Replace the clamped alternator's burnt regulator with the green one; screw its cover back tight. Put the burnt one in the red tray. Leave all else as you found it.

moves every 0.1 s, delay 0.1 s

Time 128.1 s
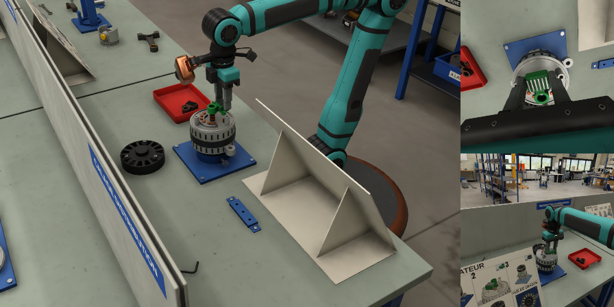C538 R492680540500600500549500413039

R501506500
R501506500
R501506500
R501506501
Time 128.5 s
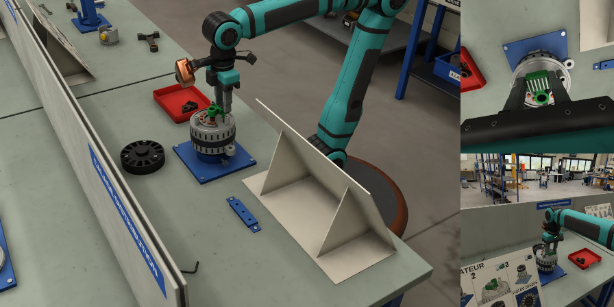C538 R492682540500600500549500413039

R501506501
R501506500
R501505500
R501504500
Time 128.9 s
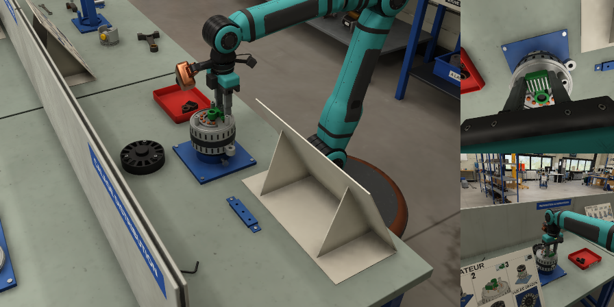C538 R492684540500600500549500413039

R501503501
R501503501
R501503500
R501503500
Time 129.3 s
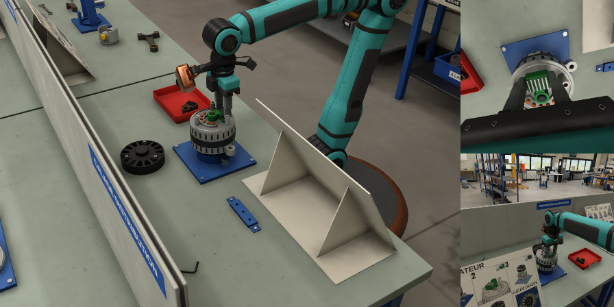C538 R492686540500600500549500413039

hold
hold
R501499500500500500500
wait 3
R501499500500500500510
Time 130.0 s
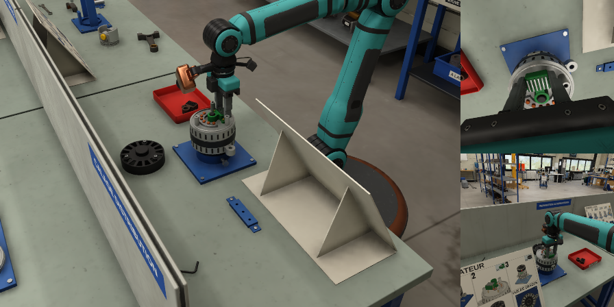C538 R492687540500600500549500413039

R501499500500500500507
hold
hold
R501497501
R501488501
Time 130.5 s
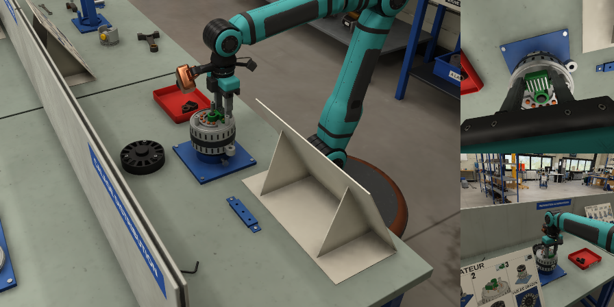C538 R492687540500600500549500413046

R499478500500499500503
R490470499500496500500
R479469497500492500505
R470477495500488500500
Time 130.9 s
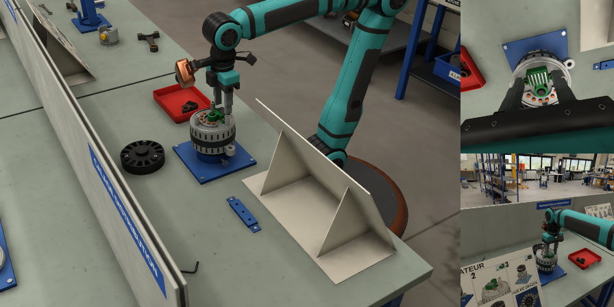C538 R491681540500600500551500414049

R468486495500487500500
R474494496500489500500
R479497497500492500506
R474499496500490500500
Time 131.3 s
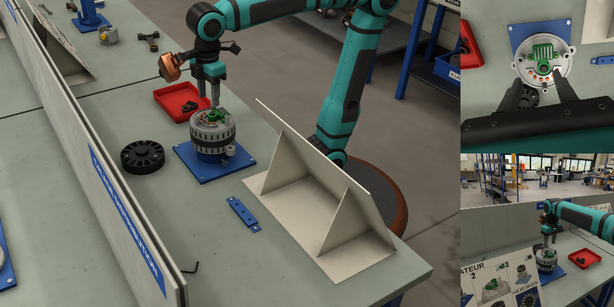C538 R481675538500600500562500422053

R464499495500486500504
R456500493500483500500
R457499493500484501500
R469499495500488501500
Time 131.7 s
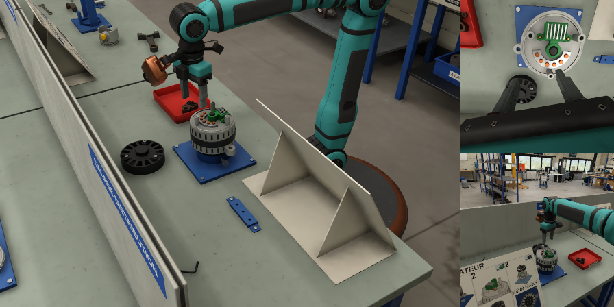C538 R469675536501600500573500432063

R479500497500491501504
R478505497500491500500
R469513496500488500500
R456527493500484500500
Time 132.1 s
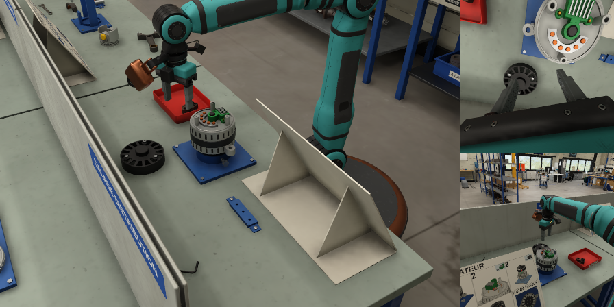C538 R460675534500600500582500443067

R448539492500480500500
R446547491500479501500
R449548492500480501503
R460539494500484501500
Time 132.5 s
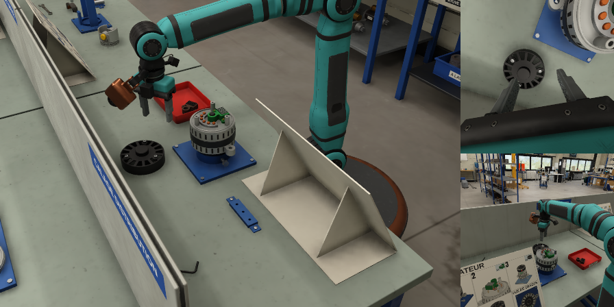C538 R443687532500600500592500462067

R471529496500489500500
R485515498500494500500
hold
hold
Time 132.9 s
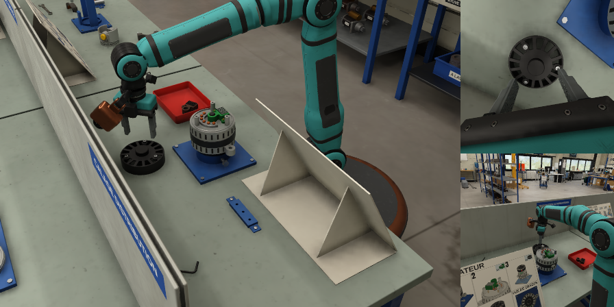C538 R431699530501600501597500477070

R501499501
hold
hold
hold
R501510500499500501487
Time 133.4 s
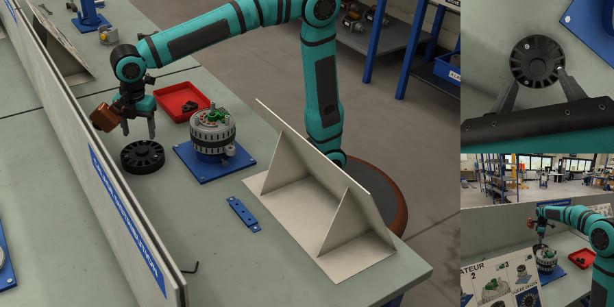C538 R430699530500600500597500477070

R501521500499500501484
R501530500
R501530500500500500500
R501527500
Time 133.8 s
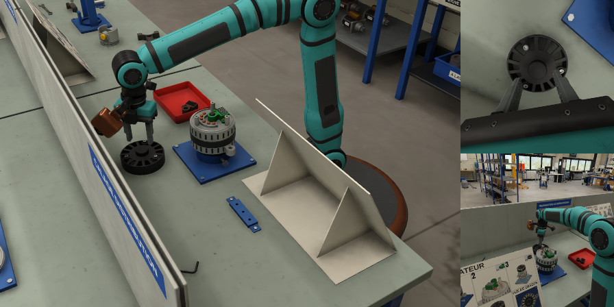C538 R430705530500600500597500477054

R502522501
R501513501
R501505501
hold
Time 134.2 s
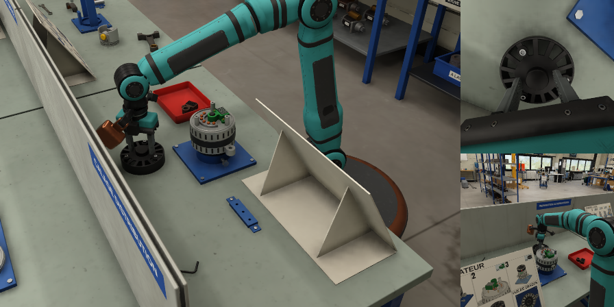C538 R431714530500600500597500477054

hold
R501499500500500500460
R501499500500500500460
R501499500500500500460
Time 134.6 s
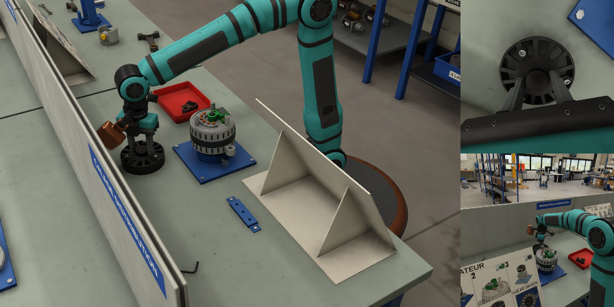C538 R431714530500600500597500477040

R501499500500500500490
R501497500500500500490
R501492500500500500490
R501490501
R501491501
hold
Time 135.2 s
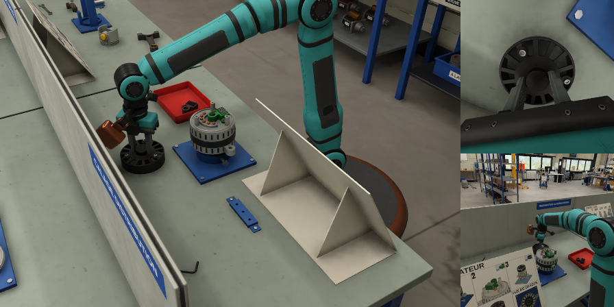C538 R431713530500600500597500477039

R500497500
hold
hold
hold
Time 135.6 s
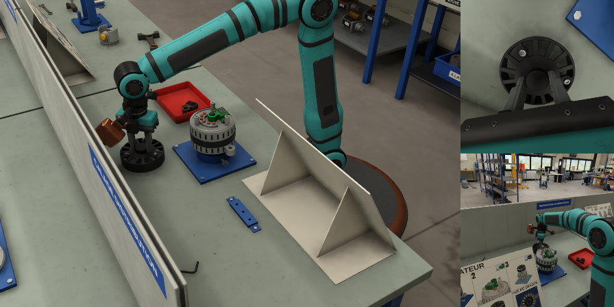C538 R430712530500600500597500477039

hold
R502486501
R503472501
R509454501
R515443501
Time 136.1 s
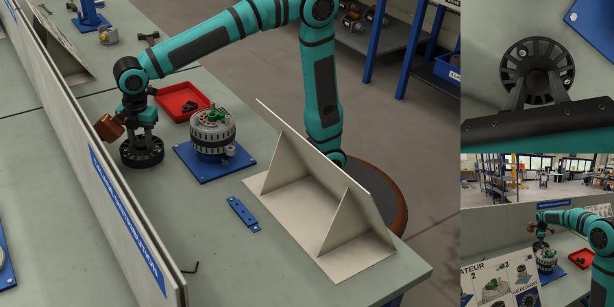C538 R431707530500600500597500477039

R521434502
R526429503
R530426504
R535428504
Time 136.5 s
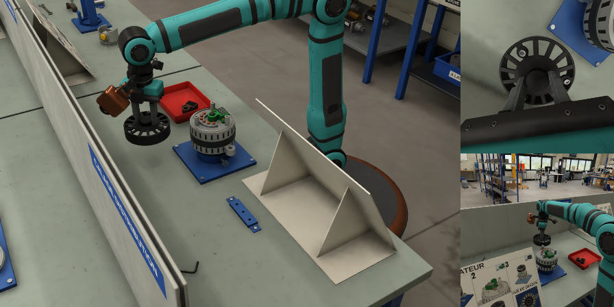C538 R438684531500600500597500477039

R541438504
R545450505
R539468504
R531483504
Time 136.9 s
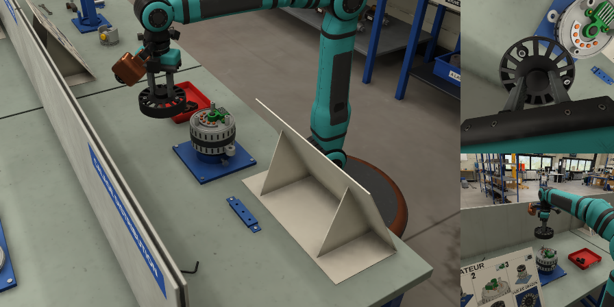C538 R452664532499600500597501477039

R525495503
R527499503
R538502504
R547504505
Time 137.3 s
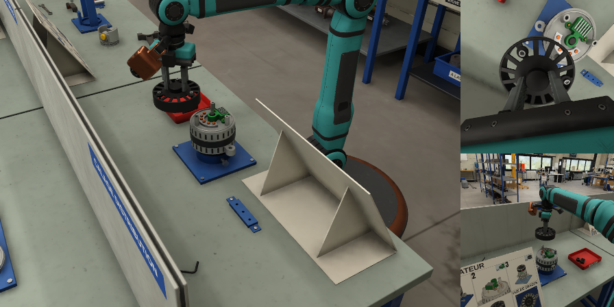C538 R461662533500600500597500477039

R545505505
R535504504500501500500
R526506503
R523508502
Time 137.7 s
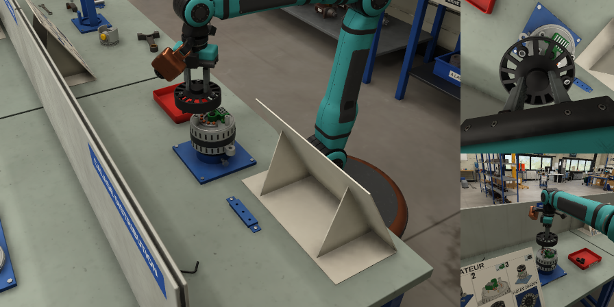C538 R475664534499600500597501477039

R524515503
R522522503
R516526502
R509524501
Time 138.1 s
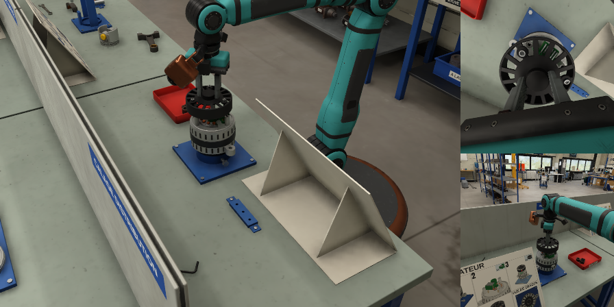C538 R483670535500600500597500476039

R503515500
hold
hold
hold
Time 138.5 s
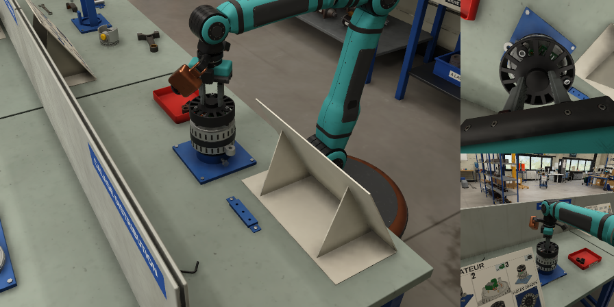C538 R484676535500600500597500476039

R501499501
R501501501
R501503501
R501504500
R500505500
R500505500
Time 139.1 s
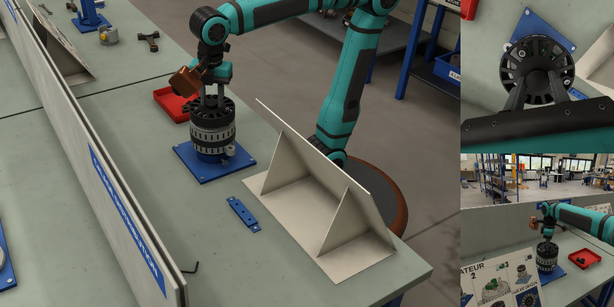C538 R484677535500600500597500476039

R501505501
R501504501
R501503501
R501502500
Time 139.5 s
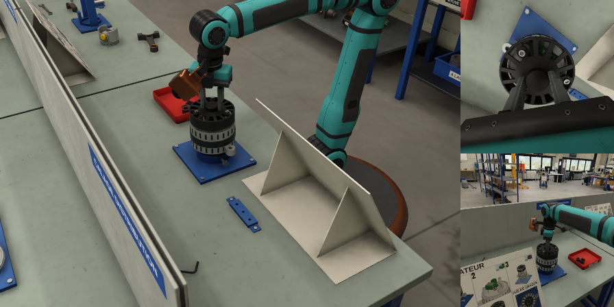C538 R484679535500600500597500476039

R501502500
R501503500
hold
R501501501500499500500
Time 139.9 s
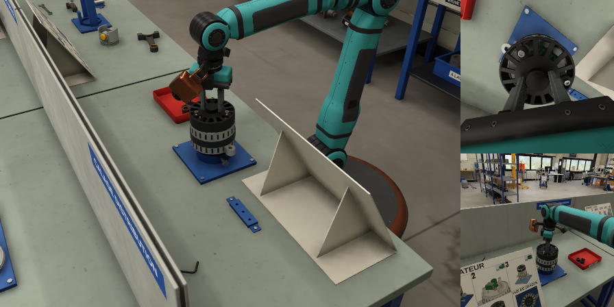C538 R484680535500600500597500476039

hold
hold
R501501500500500500500
R501499500
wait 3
R501499501500500500515
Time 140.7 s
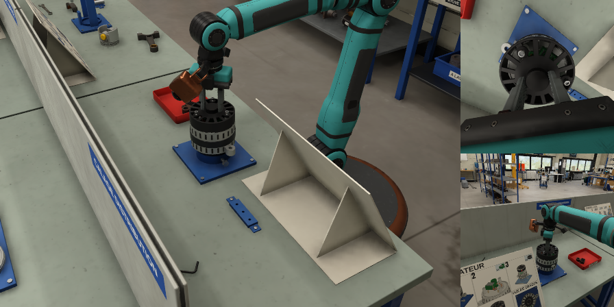C538 R484680535500600500597500477039

hold
hold
R501494500500496500500
R501486500500490500487
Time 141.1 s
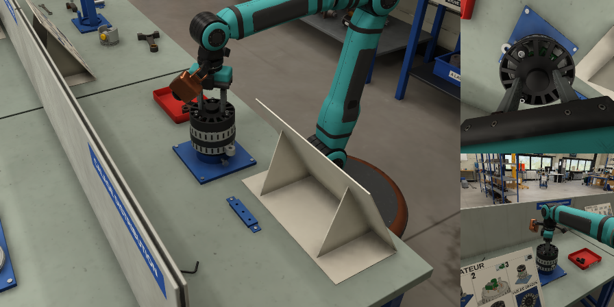C538 R484680535500600500597500477054

R505480497500482500500
R513478494500475500485
R517481491500476500500
R516488492500482500488
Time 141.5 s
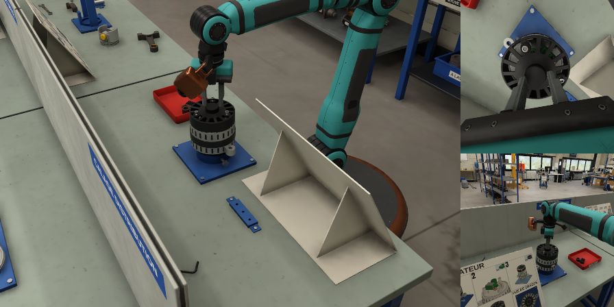C538 R485675534500600500600500495035

R514494492500486500500
R515499491499486500494
R517504491499482500500
R516511492500479500500
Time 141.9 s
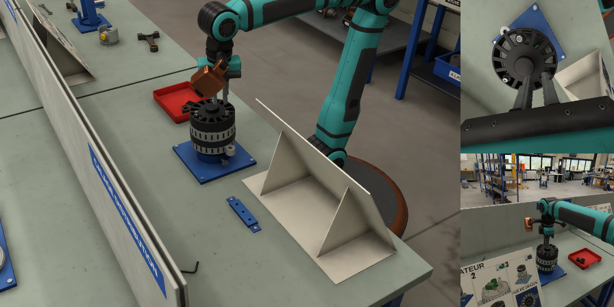C538 R491672531500600500599500516017

R511516495500480500500
R506517497500483500500
R503513500500489499500
R501507500500494500500
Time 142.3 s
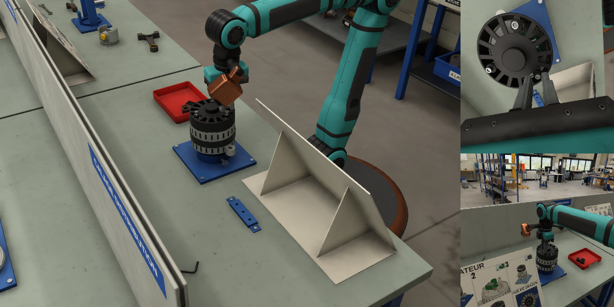C538 R495677529500600500592500538017

hold
hold
hold
hold
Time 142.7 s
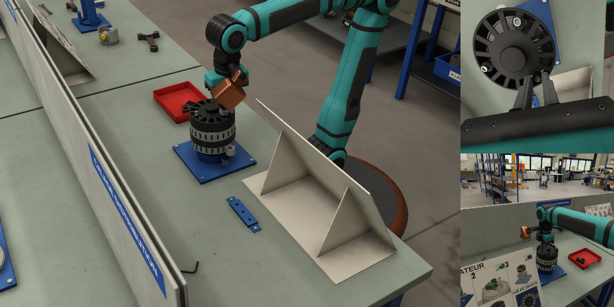C538 R495679529500600500590500543017

R501499501500504500483
R501499501500523500500
R501499501500545500500
R501499501500561500500
